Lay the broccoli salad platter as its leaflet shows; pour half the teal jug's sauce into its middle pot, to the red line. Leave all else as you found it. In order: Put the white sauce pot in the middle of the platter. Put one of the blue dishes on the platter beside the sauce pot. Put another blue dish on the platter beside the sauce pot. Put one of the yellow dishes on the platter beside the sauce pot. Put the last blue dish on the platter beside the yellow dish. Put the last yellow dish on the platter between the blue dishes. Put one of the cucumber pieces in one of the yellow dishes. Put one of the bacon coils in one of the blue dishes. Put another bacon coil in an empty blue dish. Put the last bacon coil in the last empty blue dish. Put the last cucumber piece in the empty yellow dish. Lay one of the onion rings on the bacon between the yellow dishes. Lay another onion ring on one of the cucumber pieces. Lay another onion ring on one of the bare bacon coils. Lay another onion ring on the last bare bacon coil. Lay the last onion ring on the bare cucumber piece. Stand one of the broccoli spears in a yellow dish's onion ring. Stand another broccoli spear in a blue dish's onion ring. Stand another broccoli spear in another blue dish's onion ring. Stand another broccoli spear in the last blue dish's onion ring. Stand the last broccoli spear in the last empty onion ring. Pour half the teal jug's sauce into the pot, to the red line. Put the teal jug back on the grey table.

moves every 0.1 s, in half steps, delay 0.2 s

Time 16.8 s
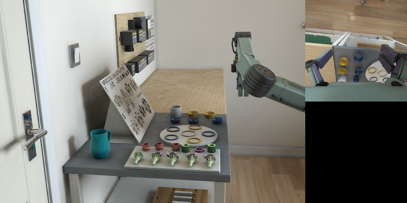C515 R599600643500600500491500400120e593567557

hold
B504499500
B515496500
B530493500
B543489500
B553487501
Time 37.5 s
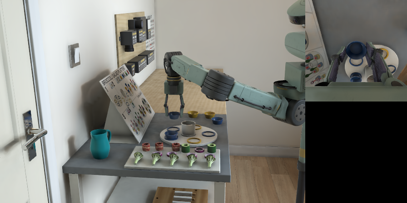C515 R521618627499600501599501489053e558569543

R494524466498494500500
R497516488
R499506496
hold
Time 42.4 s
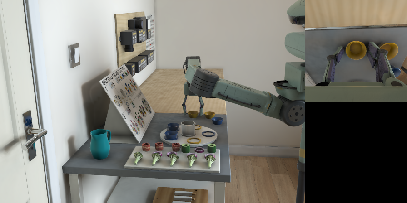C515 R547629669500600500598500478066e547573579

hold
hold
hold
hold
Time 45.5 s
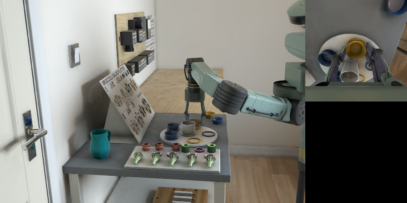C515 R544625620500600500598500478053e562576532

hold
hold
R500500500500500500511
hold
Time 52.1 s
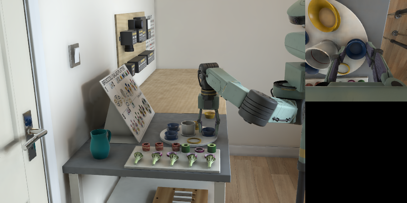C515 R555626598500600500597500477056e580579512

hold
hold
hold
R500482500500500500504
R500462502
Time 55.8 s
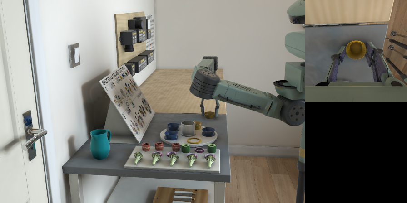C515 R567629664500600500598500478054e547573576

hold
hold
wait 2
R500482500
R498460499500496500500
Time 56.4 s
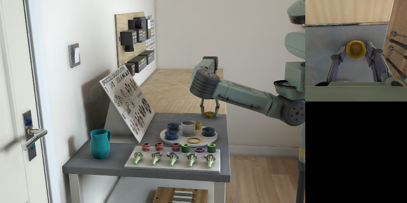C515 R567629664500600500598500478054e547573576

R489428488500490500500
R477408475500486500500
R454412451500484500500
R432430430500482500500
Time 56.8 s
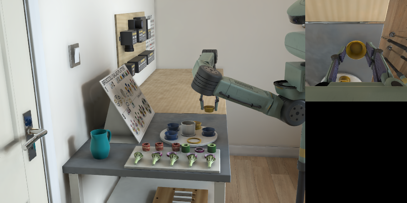C515 R564613660500600501599500486053e550567572

R418458415498482500500
R413482403498484500500
R422498397498486500500
R430500389498484500500
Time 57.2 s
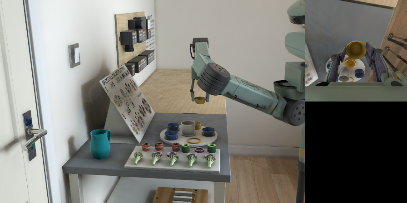C515 R546605641500600501600500498053e554566556

R447500381498484500500
R465502377498484500500
R482502371500486500500
R493502368500484500500e581500399
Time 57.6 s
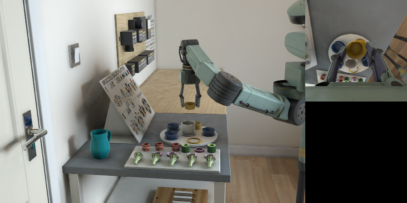C515 R537605614500600501599500510053e562571535

R502514372498484500500e587500407
R506528377498482499500e581516417
R505554400500482498500e578512432
R505574425498484499500e566512447
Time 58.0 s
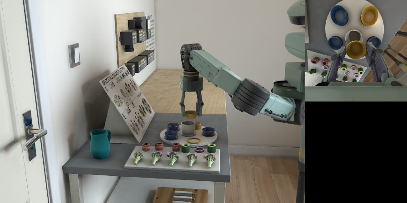C515 R537608590500600501598500521053e580573514

R502568458498490500500
R500548484500494500500
R499524496
R500508500
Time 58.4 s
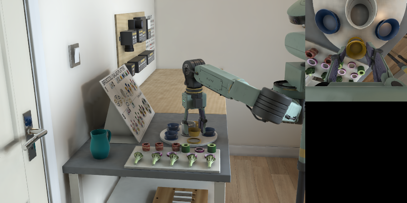C515 R538622579500600500596500529054e589577507

hold
hold
R500506500
R500512500
R500516500
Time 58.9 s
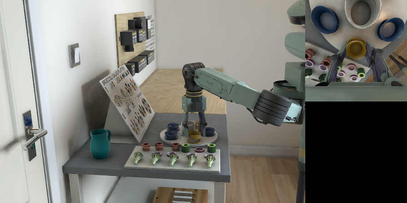C515 R538623580500600500596500529054e589578506

R500516500
hold
hold
hold
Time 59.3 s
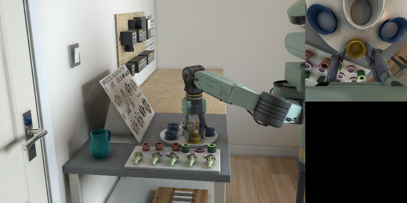C515 R538626580500600501596500529054e589579506

R500500500500500500510
hold
hold
hold
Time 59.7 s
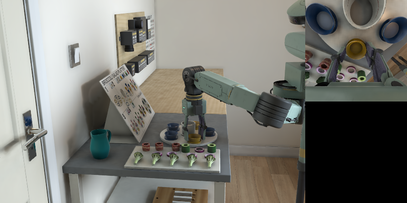C515 R538626580500600500596500529062e589579506

hold
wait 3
R500484500
R501468498500502500480
R511456479500514500500
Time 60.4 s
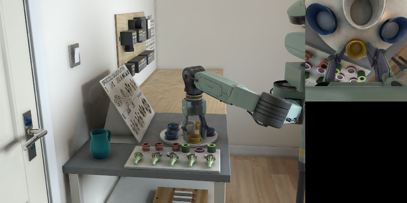C515 R538625580500600500596500529064e589579506

R525452457500530500500
R541464429500542500500e576490465
R551486414498546500500e604484461
R551500412498544500500e606498462
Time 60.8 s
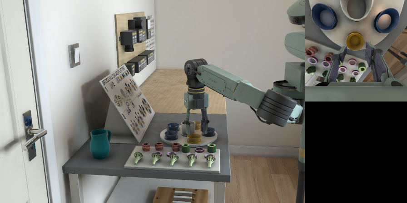C515 R543616571500600500599500510044e598577502

R542510426500540500500e591504474
R529520450500530498500e569496486
R518524471500518498500e539500493
R507514488500508498500
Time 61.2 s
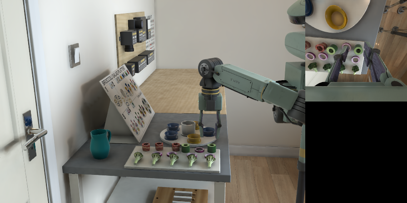C515 R552617556499600500599501484044e618577496

R501506496
hold
hold
R494508501
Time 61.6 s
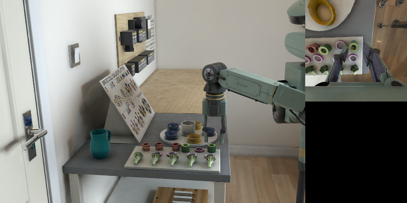C515 R553620554500600500598500478044e620577496

R490516502
R490520502
R494518501
R498512500
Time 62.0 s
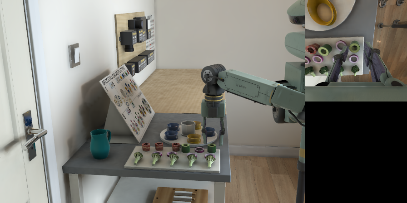C515 R552622554500600500598500478044e618578495

hold
hold
R500498500500500502482
hold
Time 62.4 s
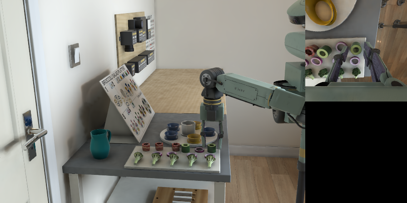C515 R551624554500600500598500478044e618579495

R500500500
hold
hold
hold
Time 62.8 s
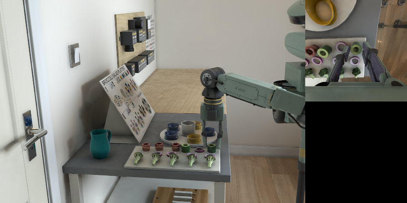C515 R551624554499600500598501478031e618579495

hold
R500500500500500498495
hold
hold
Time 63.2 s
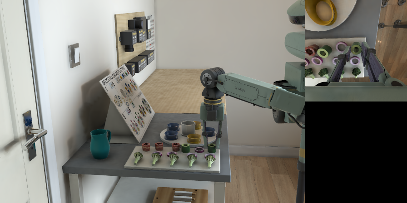C515 R551624554500600500598500478030e618579495

hold
hold
R500488502
R497472505
R489454521
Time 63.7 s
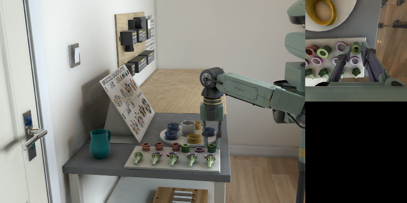C515 R551623554500600500598500478029e618579495

R479448540
R465460568
R455480589
R455500589
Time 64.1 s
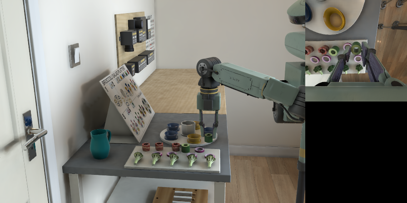C515 R545613565501600500598499478029e609571500

R462510575500500502500
R475518549
R486520528
R494514510
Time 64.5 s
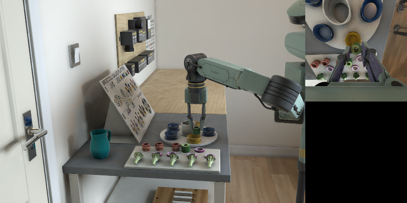C515 R538615579500600499598500478029e593567508

R499506502
hold
hold
hold
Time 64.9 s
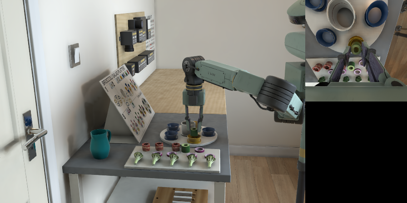C515 R538617580500600500598500478029e592568509

hold
hold
R501500498
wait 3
R500512500
R500522500
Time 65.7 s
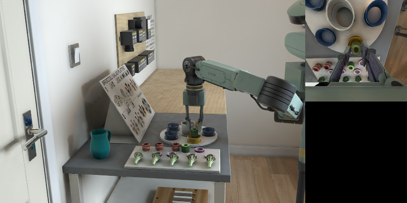C515 R538617580500600500598500478029e592568508

R500526500
R498524500
R500514502
hold
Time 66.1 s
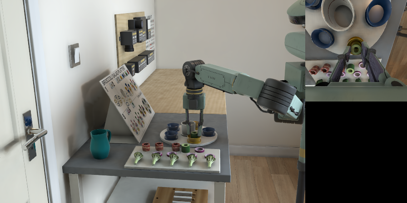C515 R538622580500600500598500478029e592570508

R500500500
hold
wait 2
R500500500500500500511
hold
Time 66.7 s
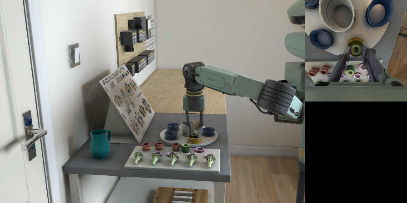C515 R538622580500600500598500478029e592570508

hold
hold
hold
hold
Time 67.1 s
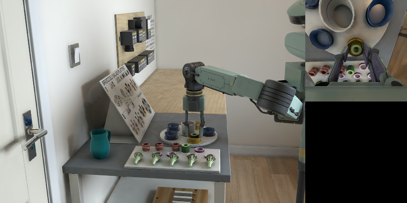C515 R538622580500600500598500478041e592570508

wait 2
R498484499500504500503
R493470496500510500500
R474466488500524500500e494494508
R452470479500540500500
R431480467500550500500
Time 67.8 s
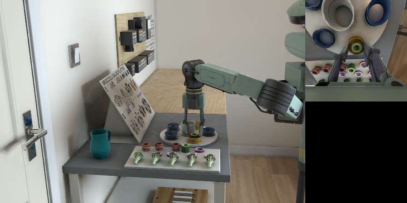C515 R537618579500600500596500472044e591569508

R416490458500554500500
R407498456498556500500
R405504457499556502500
R419510462499552502500
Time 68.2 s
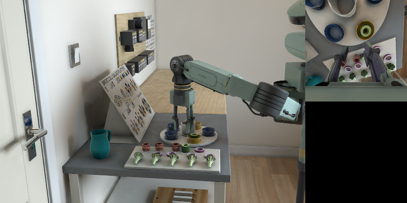C515 R521614571500600501580500439044e583575511

R435516468499546502500e477504516
R458520479499534502500e492488510
R477522489499522502500e497492505
R488518495499512502500
